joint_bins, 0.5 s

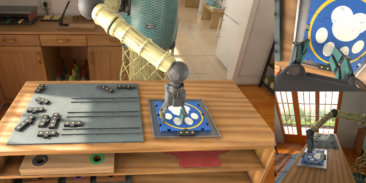R joints 102 9 60 80 -72 -65 58, 812 104 44, 1 0 -100, -9 100 0, 73. Torso joints 682. Base. Camera 1680 -42 725, -85 -1 -53, -3 100 2

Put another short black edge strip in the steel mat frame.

137 146 129 140 129 122 121 188 128 128 128 128
